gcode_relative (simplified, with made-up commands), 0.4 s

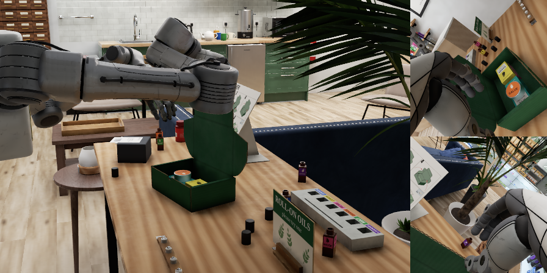R 701 -11 327, 25 0 -97, 97 0 25, 32, tips 15 26 134, 24 74 135, 6 75 135, -12 76 131. L 612 184 218, 26 -18 -95, 2 98 -18, 61, tips 12 -12 134, 25 -89 136, 7 -90 136, -11 -89 132. Base. Camera -138 -1224 571, 53 81 -26, 83 -55 -1

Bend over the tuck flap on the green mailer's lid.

T1 G91 G1 X0.5 Y-0.8 Z0.0 A0.0 B0.0 C-0.2 S32.3
T2 G91 G1 X19.1 Y3.2 Z10.0 A-1.1 B-3.6 C-16.1 S61.6
